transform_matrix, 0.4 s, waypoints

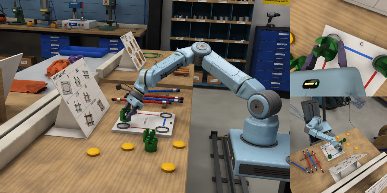R 684 49 73, 50 32 -80, 54 -84 0, 51. Camera 388 1427 616, 14 -94 -31, -99 -16 4
matrix: 0.677 0.539 0.501 0.684 0.435 -0.842 0.319 0.049 0.594 0.002 -0.804 0.073; gripper: 0.051

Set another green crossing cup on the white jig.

matrix: 0.677 0.539 0.502 0.692 0.434 -0.842 0.319 0.053 0.595 0.002 -0.804 0.051; gripper: 0.042
